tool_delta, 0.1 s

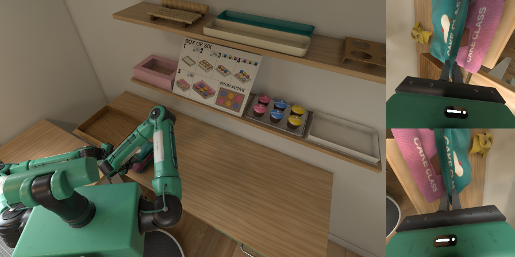R -343 981 616, 35 68 64, 33 -73 60, 7. L -458 979 682, 42 68 60, -33 73 -60, 8. Base. Camera 1091, 0 75 66, 100 0 0

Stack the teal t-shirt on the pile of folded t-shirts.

R499493501501499499497 L500506500500500499497 B500500500
